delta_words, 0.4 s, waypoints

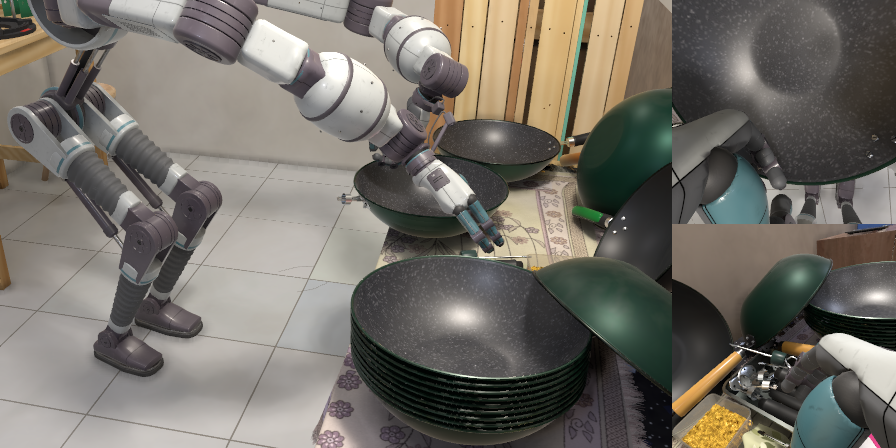R 309 671 1289, 63 77 9, 13 1 -99, 85, tips 22 6 153, 30 112 155, 6 112 154. L 93 642 1613, -92 40 0, -38 -86 -33, 0, tips 24 -44 133, 27 -73 136, 9 -54 93. Base. Camera 1347, 1 46 89, 100 -2 0

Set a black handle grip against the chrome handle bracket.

R right 7 down 12 away 6 tipnear 1 tipleft 3 close 31t500517500i500482500m500482500 L right 0 open 1t500500500m500499500 B500500500
